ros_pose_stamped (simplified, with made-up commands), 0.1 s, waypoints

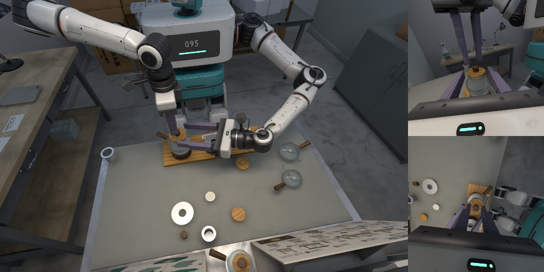R 399 -98 178, 0 -2 -100, -100 -7 0, 31. L 407 -67 140, -35 -93 -13, -94 35 0, 70. Base. Camera 815 -30 648, -61 5 -79, 13 99 -4
right_pose: {position: {x: 0.3993, y: -0.0983, z: 0.1777}, orientation: {x: 0.733, y: -0.680, z: 0.007, w: 0.007}}
right_gripper: {position: 0.0308}
left_pose: {position: {x: 0.4069, y: -0.0670, z: 0.1400}, orientation: {x: 0.427, y: -0.617, z: 0.377, w: 0.543}}
left_gripper: {position: 0.0696}
base: {forward: 0.0000, left: 0.0000, turn_left: 0.000}

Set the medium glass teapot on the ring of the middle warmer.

right_pose: {position: {x: 0.4057, y: -0.1379, z: 0.1827}, orientation: {x: 0.821, y: -0.568, z: 0.042, w: 0.030}}
left_pose: {position: {x: 0.4147, y: -0.0171, z: 0.1468}, orientation: {x: 0.432, y: -0.667, z: 0.330, w: 0.510}}
base: {forward: 0.0004, left: -0.0003, turn_left: 0.000}
